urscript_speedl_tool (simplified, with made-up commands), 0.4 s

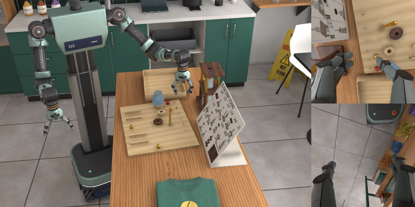R -578 1114 1454, 0 100 0, 91 0 41, 126, tips 0 -75 146, 12 74 147, -12 74 147. L 122 1043 1695, 2 100 -1, -100 2 2, 54, tips 0 40 146, 12 -32 147, -12 -31 147. Base. Camera 1230, -2 55 83, 100 4 0

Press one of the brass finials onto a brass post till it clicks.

right: speedl(in_tool([0.000, 0.000, 0.000, 0.00, 0.00, 0.00]), a=5)
right: rq_move(0)
right: set_thumb([0.000, 0.000, 0.000])
right: set_index([0.000, 0.000, 0.000])
right: set_middle([0.000, 0.000, 0.000])
left: speedl(in_tool([-0.089, 0.136, 0.180, -0.03, -0.02, 0.03]), a=5)
left: rq_move(168)
left: set_thumb([0.000, -0.010, -0.001])
left: set_index([0.000, 0.005, -0.001])
left: set_middle([0.000, 0.006, -0.001])
set_base([0.000, 0.000, 0.000])
